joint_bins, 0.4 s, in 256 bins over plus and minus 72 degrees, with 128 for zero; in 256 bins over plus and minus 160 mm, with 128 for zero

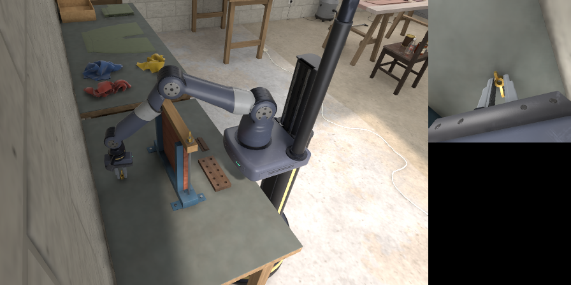R joints 16 77 54 0 49 -94, 620 -156 785, 0 0 -100, 98 -20 0, 19. Torso joints 588. Base. Camera 670 780 1789, -35 -66 -67, -91 41 7

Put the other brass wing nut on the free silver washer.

131 114 138 128 134 136 0 128 128 128 128
